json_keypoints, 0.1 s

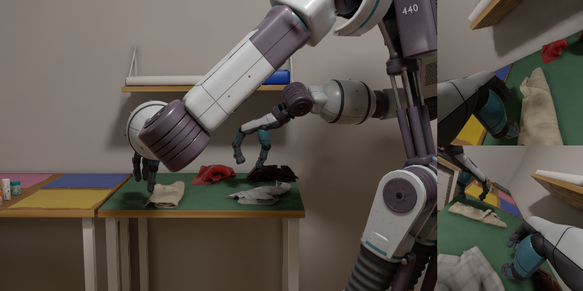R 550 -104 866, 17 4 -98, 94 29 18, 45, tips 21 25 154, 30 90 155, 6 90 154. L 686 209 831, 19 -9 -98, -90 39 -21, 64, tips 21 -16 153, 30 -101 155, 6 -101 154. Base. Camera -784 1398 1202, 69 -71 -14, -72 -70 -1
{"right": {"points": [529.2, -109.2, 983.8, 519.4, -113.1, 859.9, 580.3, -94.5, 871.4], "thumb": [21.0, 25.3, 153.5], "index": [29.8, 90.4, 154.8], "middle": [5.8, 90.4, 154.5]}, "left": {"points": [663.7, 219.0, 948.1, 648.5, 225.3, 821.9, 724.0, 192.1, 839.4], "thumb": [21.1, -15.9, 153.2], "index": [29.7, -100.6, 154.8], "middle": [5.7, -100.6, 154.3]}, "base": [0.0, 0.0, 0.000]}

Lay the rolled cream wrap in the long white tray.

{"right": {"points": [529.4, -109.3, 983.4, 519.6, -113.2, 859.6, 580.4, -94.6, 871.0], "thumb": [21.1, 25.4, 153.5], "index": [29.6, 90.7, 154.8], "middle": [5.8, 90.6, 153.9]}, "left": {"points": [667.3, 210.5, 953.5, 639.2, 217.8, 826.0, 736.8, 187.7, 845.1], "thumb": [21.2, -3.9, 153.2], "index": [29.7, -111.6, 154.8], "middle": [5.7, -111.6, 154.3]}, "base": [0.1, -0.2, 0.000]}
